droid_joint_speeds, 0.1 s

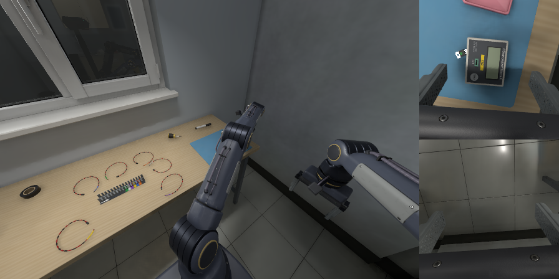R joints -41 41 0 74 -15 80 46, 441 68 155, 0 0 -100, 0 100 0, 110. L joints 12 52 -24 38 -13 79 71, 594 523 68, -3 25 -97, 100 10 0, 100. Torso joints 396. Camera 23 71 619, 45 63 -63, 81 -58 0

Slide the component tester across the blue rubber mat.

[0.00, 0.00, 0.00, 0.00, 0.00, 0.00, 0.00, 0.00, 0.02, 0.01, 0.00, 0.12, 0.00, -0.14, 0.01, 0.09, 0.000]
